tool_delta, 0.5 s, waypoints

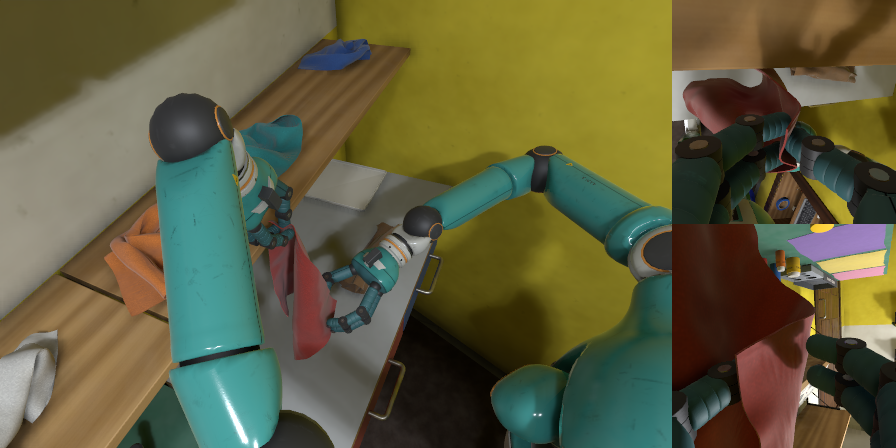R -58 595 371, -76 26 -60, 62 -1 -79, 30, tips 0 -24 146, 12 23 147, -12 23 147. L -111 413 404, 17 92 35, 41 -39 83, 0, tips 0 8 145, 12 -3 146, -12 -3 148. Base. Camera 1659, -5 71 70, 100 7 0

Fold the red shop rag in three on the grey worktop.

R500500500500500500499t500500500i500499500m500499500 L500500500t500487494i500508496m500512494
